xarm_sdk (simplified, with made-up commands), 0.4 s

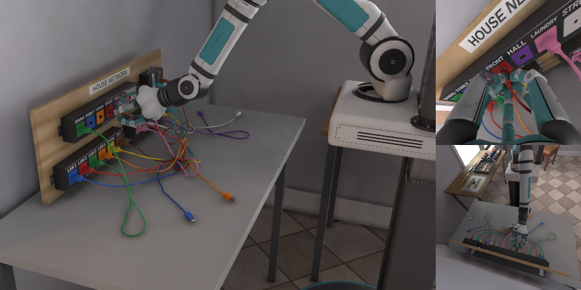R 772 141 182, 90 -1 -44, -44 1 -90, 16, tips 0 -16 147, 17 -5 147, 10 13 147, -10 13 147, -17 -6 147. Base. Camera 76 1346 707, 28 -86 -41, -95 -32 3
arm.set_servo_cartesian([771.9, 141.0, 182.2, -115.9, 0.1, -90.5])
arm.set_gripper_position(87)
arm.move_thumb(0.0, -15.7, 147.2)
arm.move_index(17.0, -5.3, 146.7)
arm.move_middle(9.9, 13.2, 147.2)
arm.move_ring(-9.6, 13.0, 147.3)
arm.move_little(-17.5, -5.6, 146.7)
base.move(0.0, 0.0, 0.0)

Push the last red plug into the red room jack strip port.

arm.set_servo_cartesian([782.1, 141.2, 184.8, -116.0, 0.1, -90.5])
arm.set_gripper_position(0)
arm.move_thumb(0.0, -6.6, 142.8)
arm.move_index(5.9, -2.0, 141.6)
arm.move_middle(1.8, 2.7, 141.1)
arm.move_ring(-1.8, 2.5, 140.9)
arm.move_little(-6.6, -2.0, 141.5)
